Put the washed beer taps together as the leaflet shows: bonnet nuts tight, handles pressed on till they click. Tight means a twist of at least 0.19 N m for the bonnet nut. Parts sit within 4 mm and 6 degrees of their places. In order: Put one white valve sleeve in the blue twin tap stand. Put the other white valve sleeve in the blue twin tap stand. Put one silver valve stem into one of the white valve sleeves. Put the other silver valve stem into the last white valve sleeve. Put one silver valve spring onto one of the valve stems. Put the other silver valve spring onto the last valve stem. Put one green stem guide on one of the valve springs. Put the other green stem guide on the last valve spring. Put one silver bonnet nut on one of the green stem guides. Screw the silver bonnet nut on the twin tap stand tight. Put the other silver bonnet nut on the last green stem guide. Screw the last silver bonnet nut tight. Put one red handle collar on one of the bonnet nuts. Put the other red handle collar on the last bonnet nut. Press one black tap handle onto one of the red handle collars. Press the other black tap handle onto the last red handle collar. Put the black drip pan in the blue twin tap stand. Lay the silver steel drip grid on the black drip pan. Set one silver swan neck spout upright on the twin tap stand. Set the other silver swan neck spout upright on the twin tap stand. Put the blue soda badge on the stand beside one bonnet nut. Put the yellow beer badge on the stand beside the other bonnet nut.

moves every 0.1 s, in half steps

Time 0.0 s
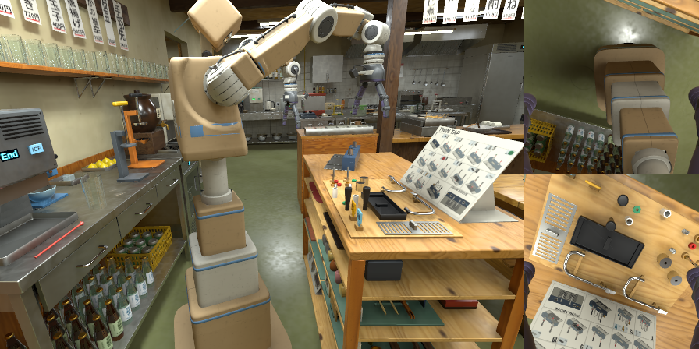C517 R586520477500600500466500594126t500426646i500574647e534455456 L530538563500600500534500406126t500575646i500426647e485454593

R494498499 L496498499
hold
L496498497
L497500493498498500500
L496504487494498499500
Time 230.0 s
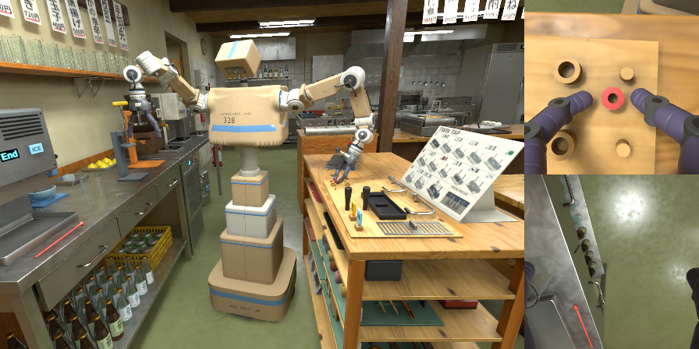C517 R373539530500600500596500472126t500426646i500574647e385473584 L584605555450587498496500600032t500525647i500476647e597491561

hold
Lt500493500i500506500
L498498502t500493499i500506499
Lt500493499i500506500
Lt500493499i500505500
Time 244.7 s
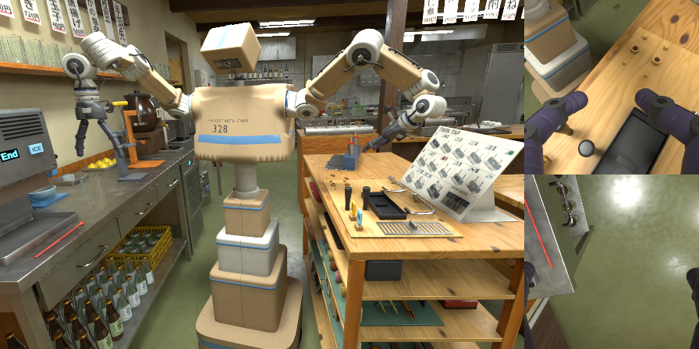C517 R375539443500600500597500475126t500426646i500574647e386473498 L594554488458565564583499555040t500528646i500472647e575473469

B522501493
B518500494
B514500496
B510501497
B506501498
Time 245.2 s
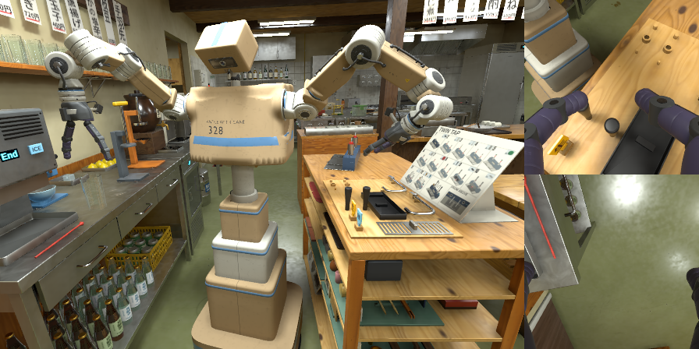C517 R371539436500600500596500473126t500426646i500574647e383473491 L591554476459565565584499554040t500528646i500472647e571473458

hold
hold
hold
hold
hold
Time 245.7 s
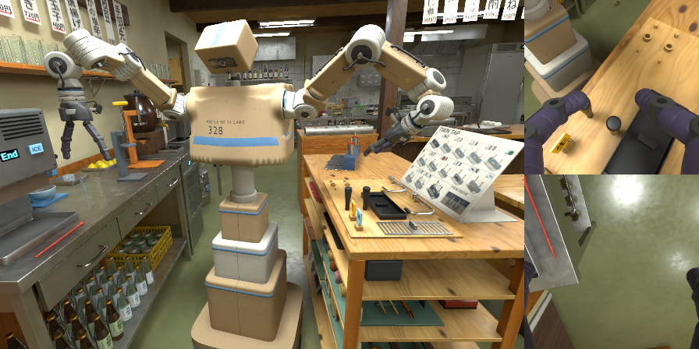C517 R371539436500600500596500472126t500426646i500574647e383473490 L591554476459565565584499554040t500528646i500472647e571473457

hold
hold
L497520505
L496548507
L498574508
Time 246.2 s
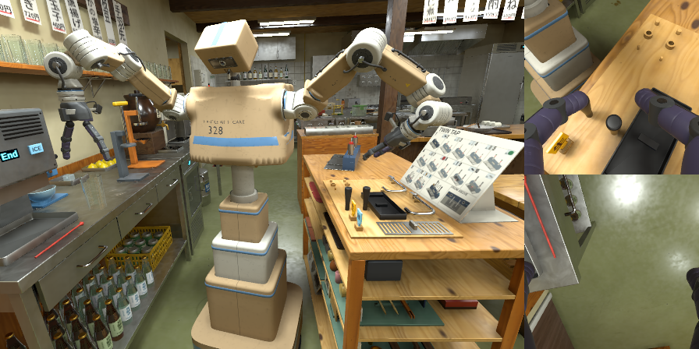C517 R371539436500600500596500472126t500426646i500574647e383473490 L590559476459564565584499554040t500528646i500472647e572477455

L498588508
L496580507498500500500
L496564507498498500500
L497544505
L497528504
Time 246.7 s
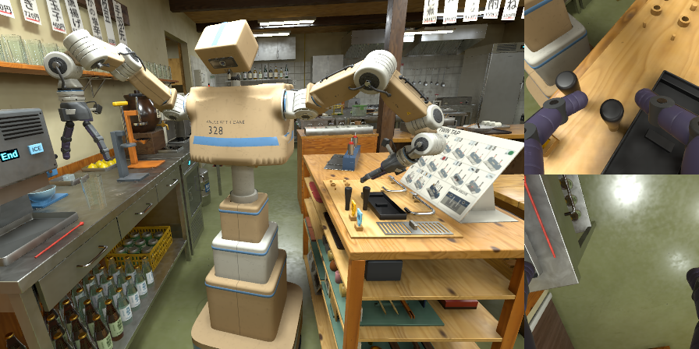C517 R371539436500600500596500473126t500426646i500574647e383473490 L590579477458564565584500554040t500528646i500472647e577491450

L497512504
hold
hold
L500512502
L498526502498502500500
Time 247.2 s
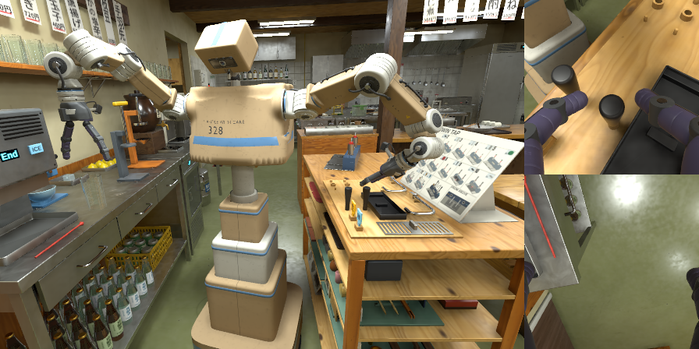C517 R371539436500600500596500473126t500426646i500574647e383473490 L590582477458564564584500554040t500528646i500472647e577493450

L498528502
L500524502
L500518502
L497512504
L497506504
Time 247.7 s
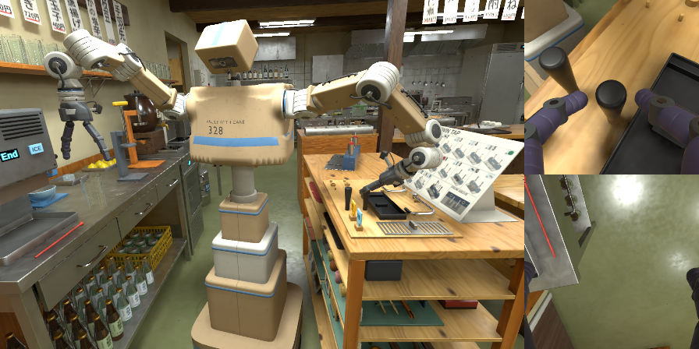C517 R371539436500600500596500473126t500426646i500574647e383473490 L590589477459565564584500554040t500528646i500472647e578498449

hold
L500496502500500500500
Lt500495500i500506500
hold
Lt500495500i500506500
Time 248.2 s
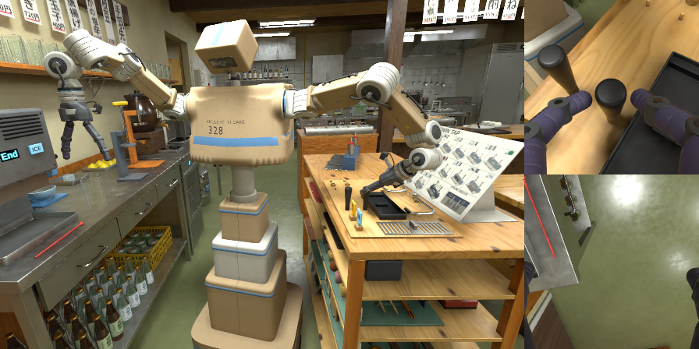C517 R371539436500600500596500472126t500426646i500574647e383473490 L590590477459565564584500554031t500524646i500476647e579498449

Lt500495500i500506500
Lt500495500i500506500
Lt500495500i500506500
Lt500499500i500502499
Lt500493497i500513495
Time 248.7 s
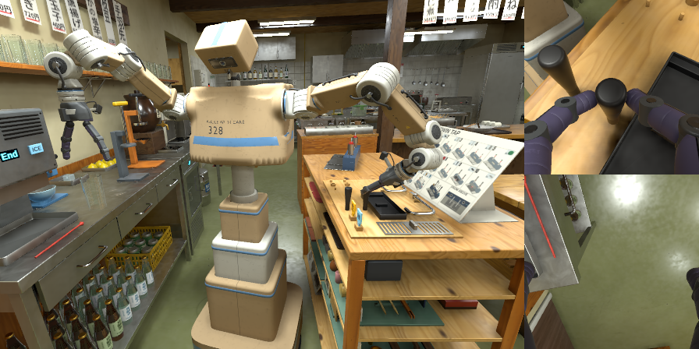C517 R371539436500600500596500473126t500426646i500574647e383473490 L590589477459565564584500554022t500520646i500481647e579498449

Lt500485493i500524489
Lt500479490i500531484
Li500530485
Li500530485
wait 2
L497472504
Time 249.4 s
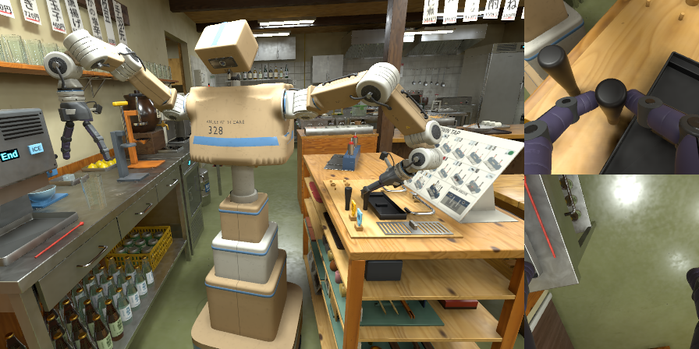C517 R371539436500600500596500473126t500426646i500574647e383473490 L590590477459565564584500554018t500518645i500483646e579498449

L498444508
L504428531500502500500
L511426557500504500500
L515438578500508500500
L518452593502510500500
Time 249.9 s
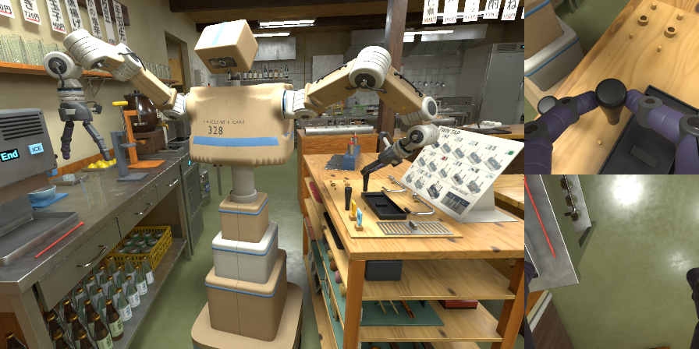C517 R371539436500600500596500473126t500426646i500574647e383473490 L592573488461566565586500551018t500518645i500483646e571488448

L521462600502512500500
L521468600502516500500
L520470602502518500500
L522470604502520500500
L522470606502520500500
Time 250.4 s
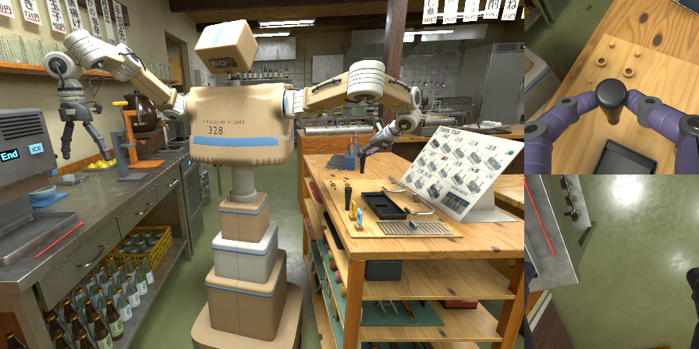C517 R371539436500600500596500473126t500426646i500574647e383473490 L598564515471565570592501538018t500518645i500483646e568497444

L520470604502522500500
L520470606502524498500
L522470606502524498500
L522470606502524500500
L522470606502524500500
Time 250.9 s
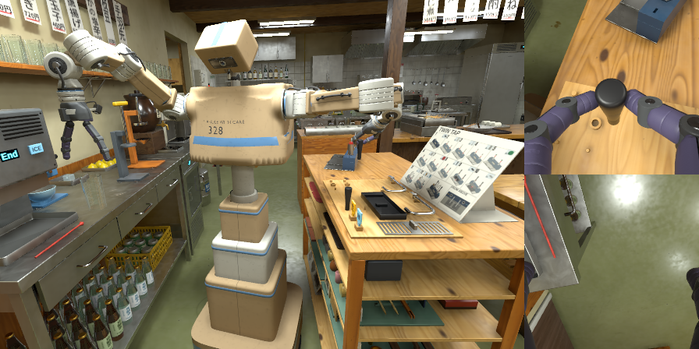C517 R371539436500600500596500473126t500426646i500574647e383473490 L604557543485565574598501519018t500518645i500483646e579506448

L520472604500524498500
L520470606500524498500
L519470608502524498500
L520470606502524498500
L520472604500522500500
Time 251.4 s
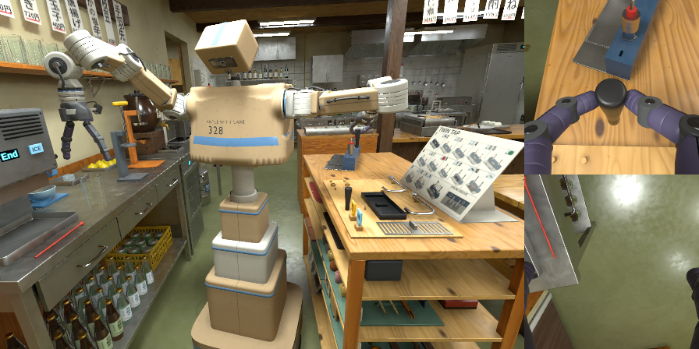C517 R371539436500600500596500472126t500426646i500574647e383473490 L611550571502565576600500497018t500518645i500483646e597507465

L520472606500522500500
L522472606500520498500
L521470608500520498500
L519472608500518500500
L519474608500516498500
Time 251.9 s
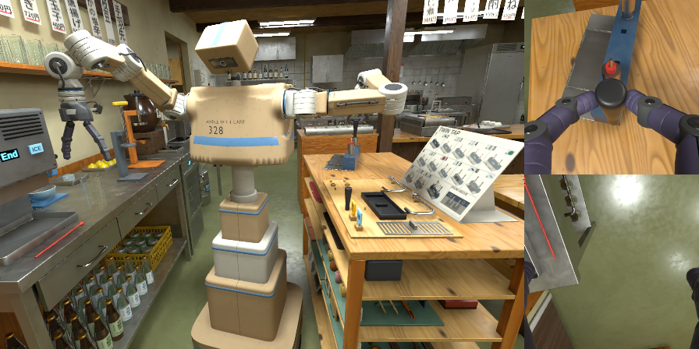C517 R371539436500600500596500472126t500426646i500574647e383473490 L617542599515565574598501480018t500518645i500483646e611511497

L520478606500514498500
L520484604500514498500
L517500589500510498500
L512514572500506498500
L508522542
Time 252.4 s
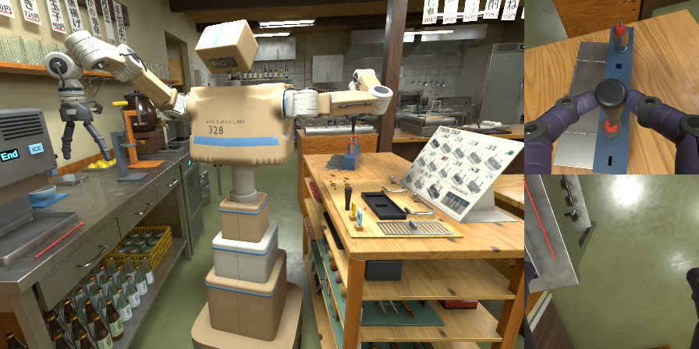C517 R371539436500600500596500472126t500426646i500574647e383473490 L622541624522565573596501471018t500518645i500483646e610513524

L502524519
L499516506
hold
hold
hold
hold
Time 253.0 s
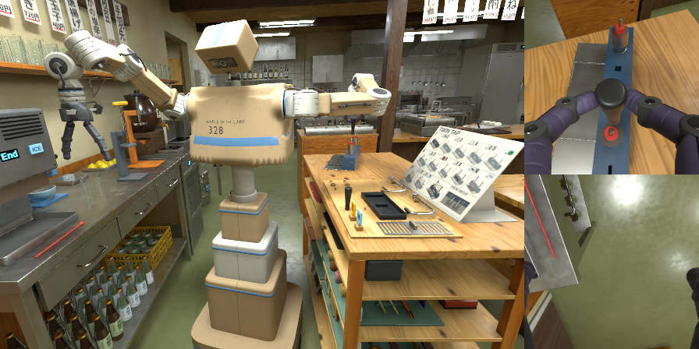C517 R371539436500600500596500473126t500426646i500574647e383473490 L623544626523565573595500470018t500518645i500483646e610514525

hold
L497500504
hold
L498500502
hold
hold
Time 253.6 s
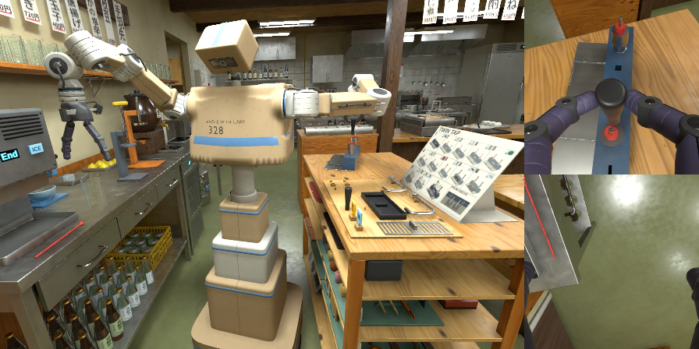C517 R371539436500600500596500472126t500426646i500574647e383473490 L622544626523565573595500470018t500518645i500483646e610514525

L493506495
L486514489
L489516492
L494516499
L498520502
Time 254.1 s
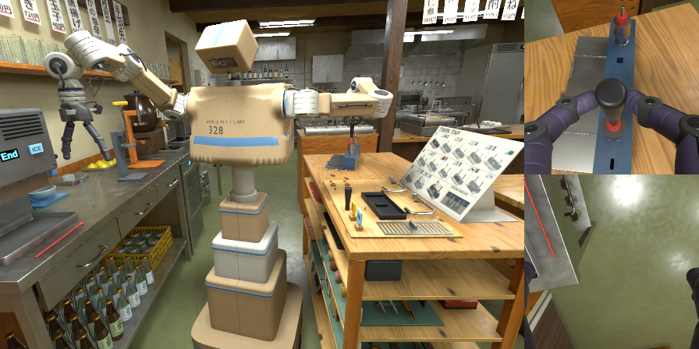C517 R371539436500600500596500473126t500426646i500574647e383473490 L621549624523565573595500470018t500518645i500483646e610516522

L499520504
L500518502
L500514502
L498508502
L497502504
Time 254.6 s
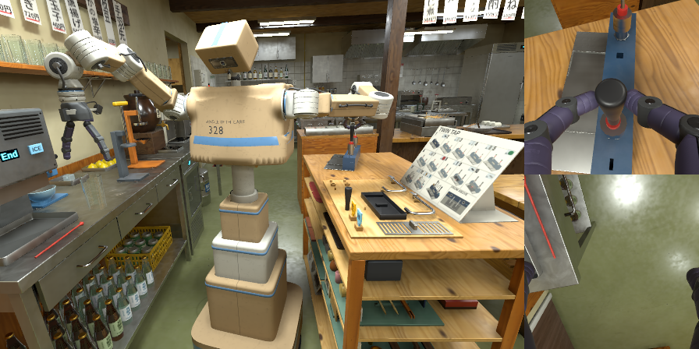C517 R371539436500600500596500472126t500426646i500574647e383473490 L621553623523565573595500470018t500518645i500483646e610517520

hold
hold
L498502502t500477489i500535481
L498506502t500474487i500539477
L499506504t500473486i500540476
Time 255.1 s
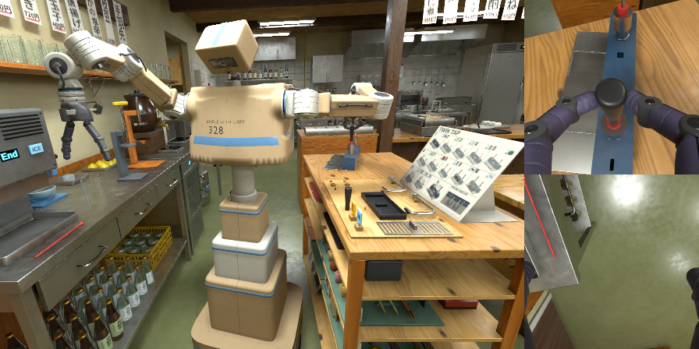C517 R371539436500600500596500472126t500426646i500574647e383473490 L621554624523564573595500470018t500517645i500483646e610517520

L499510504
L500512502
L500516502
L500520502
L500522502
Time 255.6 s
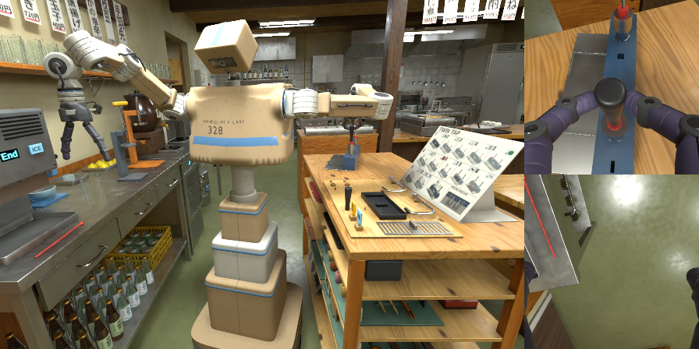C517 R371539436500600500596500472126t500426646i500574647e383473490 L620554624523563574595500470018t500517644i500483646e610518520

hold
hold
L502514502
L502508502
L500504502
L500498502
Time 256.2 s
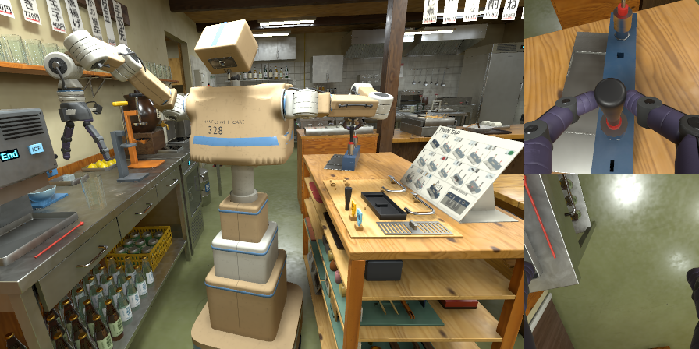C517 R371539436500600500596500472126t500426646i500574647e383473490 L621554624523564573595500470018t500517644i500483646e610518520

L500492502
L500488502
L498488502
L497488504
hold
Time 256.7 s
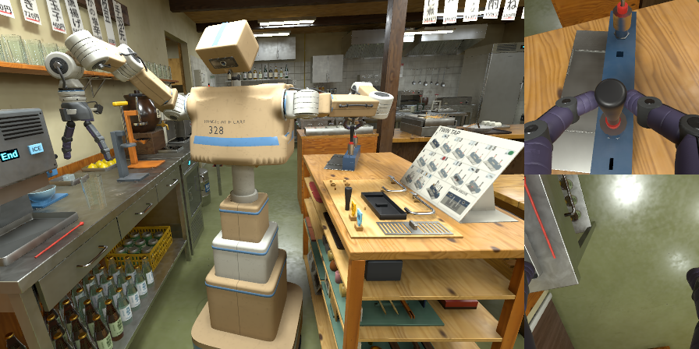C517 R371539436500600500596500473126t500426646i500574647e383473490 L621554624523565572595500470018t500517645i500483646e610517521

hold
L498494502
L498498502
hold
L498498500
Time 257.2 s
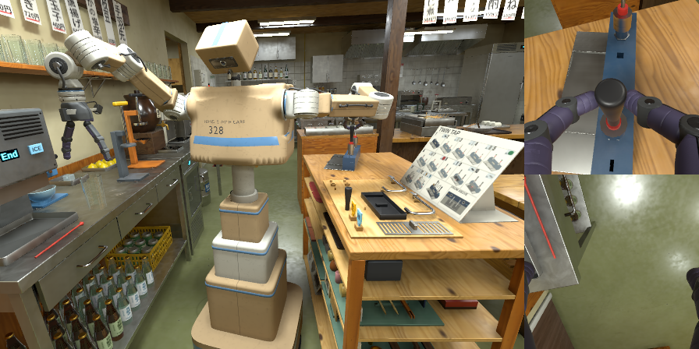C517 R371539436500600500596500473126t500426646i500574647e383473490 L621554624523565573595500470018t500517645i500483646e610517521

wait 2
L498498502t500486494i500522490
Lt500501500i500501500
Lt500502500i500498500
Lt500504500i500496500
Lt500507500i500492500
Lt500509501i500492500
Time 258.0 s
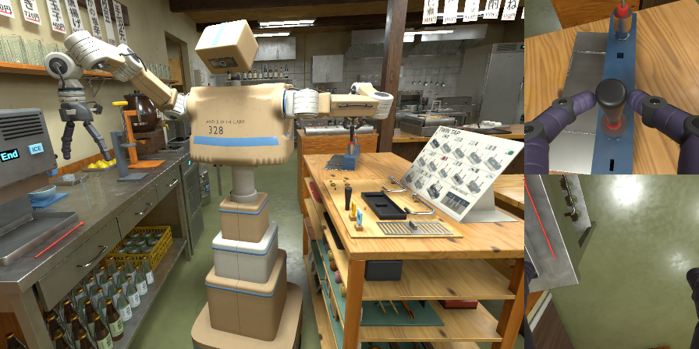C517 R371539436500600500596500472126t500426646i500574647e383473490 L621553624523564573595500470028t500523645i500478646e610517520

Lt500505501
hold
Li500499500
hold
hold
L500472502
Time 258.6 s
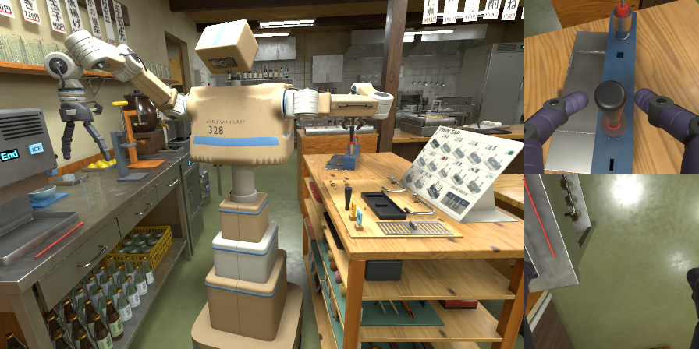C517 R371539436500600500596500472126t500426646i500574647e383473490 L621553623523565573595500470039t500528646i500472647e610517520

L496448497t500501500
L487444471498496500500
L477454440498492500500
L472476417500488500500
L470500404500484502500
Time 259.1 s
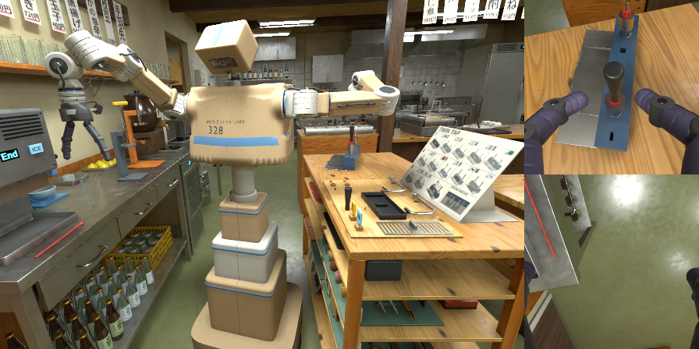C517 R371539436500600500596500472126t500426646i500574647e383473490 L616542609518564575597500477040t500529646i500472647e611513511

L467514400498478502500
L466520404498474502500
L468522404500472502500
L468520404500470502500e452482380
L467520402500466500500e442486391
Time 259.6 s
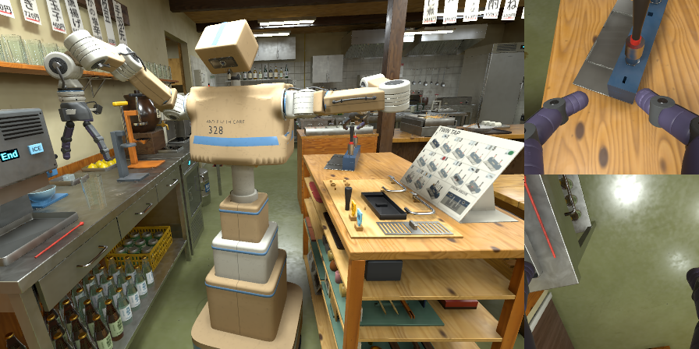C517 R371539436500600500596500473126t500426646i500574647e383473490 L607548581500564576600499500040t500529646i500472647e604508477

L466520404500464502500
L469522402500464502500
L469522402500462502500
L469520402500462502500
L470520404498462500500
